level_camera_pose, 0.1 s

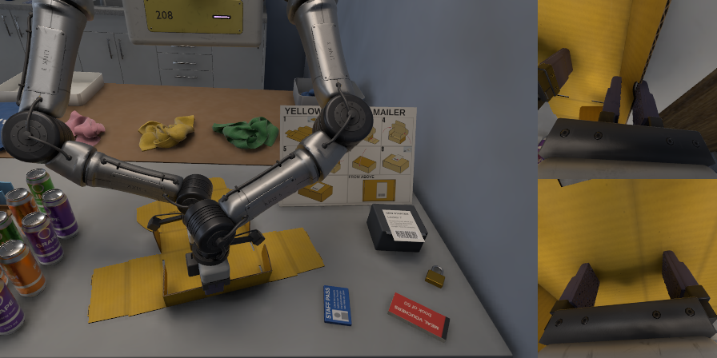R -137 649 580, 0 100 0, -31 0 95, 85. L -85 597 441, -2 100 5, 32 6 -95, 19. Base. Camera 664, 3 59 81, 100 -6 0
R466662395500600500469500595085 L479649360498600505532506405019 B500500500

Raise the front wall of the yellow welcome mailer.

R466664395500600500469500595086 L478650364501600500531500405000
